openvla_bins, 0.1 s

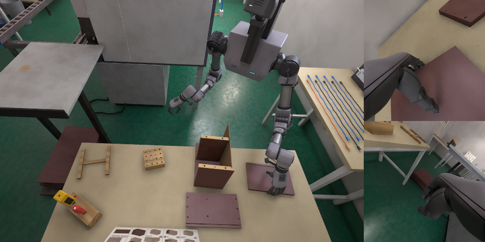R -58 -62 1407, -9 64 76, -97 13 -22, 17, tips 15 31 124, 22 63 125, 5 63 125, -11 40 66, -27 37 59. L 517 367 1086, -2 43 90, 5 -90 43, 96, tips 15 12 123, 26 -106 124, 5 -107 125, -16 -106 122, -40 -102 103. Base. Camera 1855, 3 -61 -79

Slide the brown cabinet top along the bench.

128 128 128 128 128 128 46 128 128 128 128 128 128 128 128 128 128 128 128 128 128 128 128 128 128 128 128 128 255 128 128 128 128 128 128 128 128 128 128 128 128 128 128 128 125 126 128
